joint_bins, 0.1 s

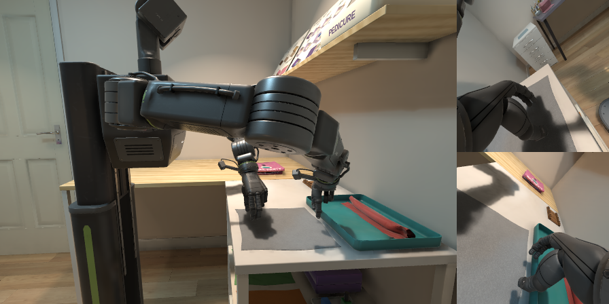R joints 85 35 -107 89 102 -35 -26, 539 -64 48, 0 0 -100, 33 94 0, 44, tips 13 11 105, 20 68 105, 6 68 105, -8 34 55, -18 33 50. L joints 71 28 -98 123 50 -52 27, 338 -59 48, 0 1 -100, -23 97 1, 45, tips 13 -10 105, 20 -67 105, 5 -68 105, -8 -34 56, -18 -33 50. Torso joints 680. Base. Camera 249 -677 328, 4 99 -15, 100 -4 -2

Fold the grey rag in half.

128 128 128 128 129 127 126 139 128 128 128 128 128 128 128 128 128 128 128 128 128 128 128 128 128 128 128 128 128 128 141 128 128 128 128 128 128 128 128 128 128 128 128 128 128 128 128 128 128 128
